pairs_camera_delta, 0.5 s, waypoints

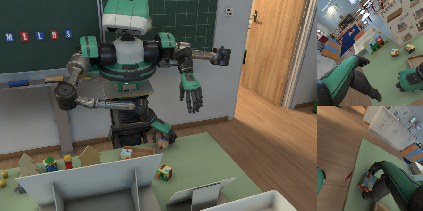R 21 172 1297, -1 88 47, 100 0 3, 61, tips 15 8 124, 24 85 125, 6 85 125, -10 40 66, -21 39 59. L 122 -5 1172, -1 89 45, -28 -44 85, 96, tips 15 12 123, 21 -106 124, 4 -106 125, -13 -107 122, -28 -104 102. Camera 772, 1 -89 -45

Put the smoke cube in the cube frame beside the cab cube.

R: position x=-1 y=-7 z=-5 rotation rx=-0.6 ry=+0.7 rz=-0.2 grip=-12 thumb thumb_x=+0 thumb_y=+8 thumb_z=+0 index index_x=+0 index_y=-5 index_z=+0 middle middle_x=+0 middle_y=-5 middle_z=+0 ring ring_x=-1 ring_y=+0 ring_z=+0 little little_x=+0 little_y=+0 little_z=+0
